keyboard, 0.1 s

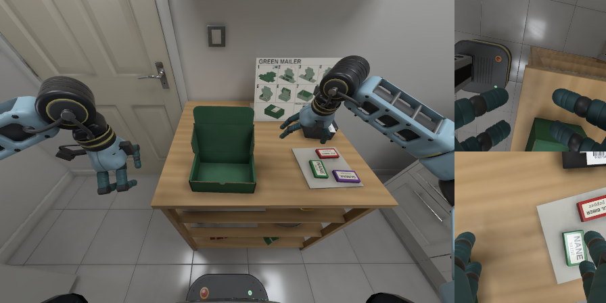R 255 339 397, 7 94 33, 98 0 -21, 112, tips 19 -66 131, 19 65 131, -19 65 131, -19 -65 131. L -259 351 229, 0 100 0, -18 0 98, 38, tips 19 27 111, 19 -27 112, -19 -27 111, -19 27 112. Base. Head 0 47. Camera 502, 0 73 68, 100 0 0

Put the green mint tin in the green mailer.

R> d10 f1 s4 i1 q1 x11 thumb 0 11 0 index 0 -13 0 middle 0 -13 0 ring 0 13 0 L> x1
